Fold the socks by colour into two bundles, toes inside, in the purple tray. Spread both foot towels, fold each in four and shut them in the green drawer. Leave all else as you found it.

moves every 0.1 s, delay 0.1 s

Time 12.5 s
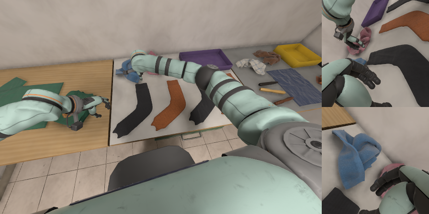C560 R475620379501600500483500599039t513514604i518566605m504566605e547570326 L443607309500600500448500415039t512486604i518434605m504434605e372563245 E485555

R501513499 L517529491500509500500
R501516499 L514531491501508500500
R501518499 L513533492500507500500
R501518498 L512535493500506500500
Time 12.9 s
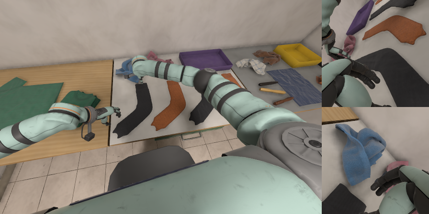C560 R475627379501600500483500599041t512513604i518567605m504566605e546574324 L450621305500600500437500422041t512487604i518434605m504434605e376574245 E485555

R501518499 L511532494500505500500
R501515499 L509527494500504500500
R501507499 L506515496
hold
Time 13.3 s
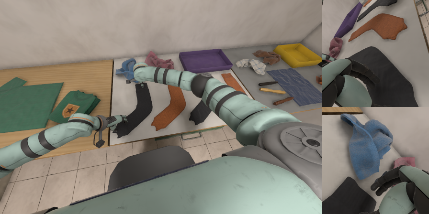C560 R475635379501600500483500599041t512512604i518567605m504566605e545577322 L454635303500600500431500427041t512487604i518433605m504434605e379582243 E485555

hold
hold
R501499499
Re499497502
L501497499
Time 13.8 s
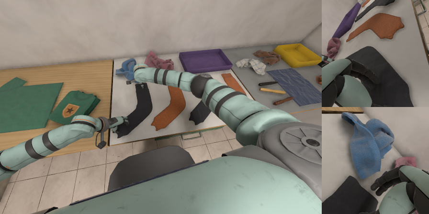C560 R475635379501600500483500599041t512512604i518567605m504566605e545576323 L454635303500600500431500427041t512487604i518433605m504434605e379582243 E485555

hold
hold
hold
R501502499 L501503499
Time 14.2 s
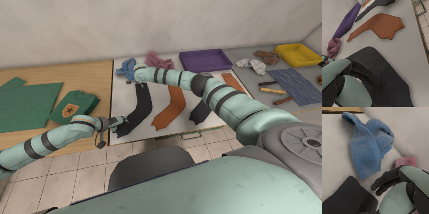C560 R475635379501600500483500599041t512512604i518567605m504566605e545576323 L454634302500600500431500427041t512487604i518433605m504434605e379582243 E485555

R501505499 L501506499
R501506499 L501507500500501500500
R501506499 L501507500
R501503499 L501504499
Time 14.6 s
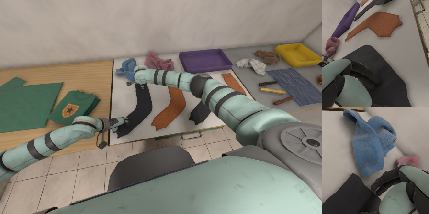C560 R475638379501600500483500599041t512512604i518567605m504566605e544577322 L454638303500600500431500428041t512487604i518433605m504434605e380583243 E485555

R501500499
hold
hold
R501500499 L501501499
R501502499 L501503499
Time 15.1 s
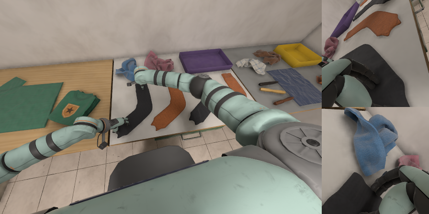C560 R474639379500600500483500599041t512512604i518567605m504566605e543577322 L454639302500600500431500428041t512487604i518433605m504434605e380584243 E485555

hold
R501500499
hold
Rm500501501 L501499500
Rt500499501 Lm500499501
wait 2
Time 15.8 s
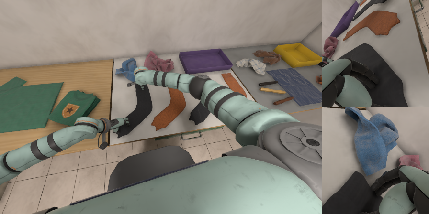C560 R474639379501600500483500599042t512512605i518567605m503566605e543577322 L454639303500600500431500428041t512488604i518433605m504434605e380584243 E485555

Rt501502500i500498500m500498500 Lt500497500i500502500m500502500
Rt500505500i500495500m500495500 L501501500t500495500i500505500m500505500
Lm500505500
Rt500505500i500495500m500495500 L500500499t500496500i500505500m500505500
Rt500505500i500495500m500495500 Lt500496500i500505500m500505500
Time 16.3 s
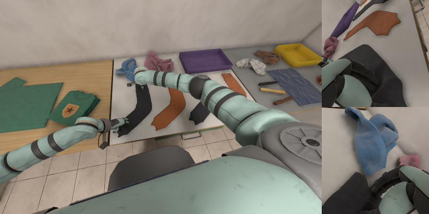C560 R474639379500600500483500599034t513515605i518562605m504562605e543577322 L454639303500600500431500428033t512483604i518438605m504438605e380584243 E485555

Rt500505500m500495500 Lm500505500
Rt500505499i500495500m500495500 Lt500497500i500505500m500505500
Rt500506499i500495500m500495500 Lt500497500i500505500m500505500
Rt500506499m500496500 Lt500497500i500505500m500505500
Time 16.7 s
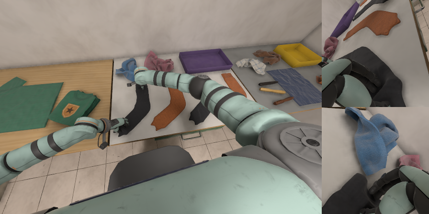C560 R474639379501600500483500599024t513520604i518557605m504556605e543577322 L454639303500600500431500428025t512480604i518442605m504444605e380584243 E485555

Ri500495500m500496500 Lt500497500i500505500m500505500
R501500499t500504500i500495500m500496500 Lt500496500i500505500m500505500
Rt500504500i500495500m500496500 Li500505500m500505500
Rt500504500i500495500m500496500 Lt500496500i500506500m500505500
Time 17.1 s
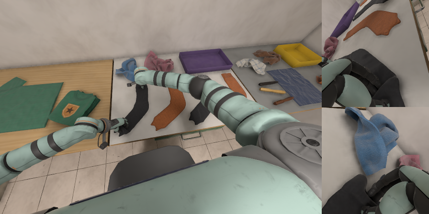C560 R474639379500600500483500599016t513523604i518551605m504551605e543578322 L454639303500600500431500428016t513477604i518447606m504449605e380584243 E485555

Rt500505500i500495500m500496500 Lt500496500i500506500m500505500
Rt500505500i500495500m500496501 Lt500496500i500506500m500505500
Rt500506500i500494500m500496501 Lt500496500i500507499m500505499
Rt500507500i500494500m500496501 Lt500496500i500507499m500506499
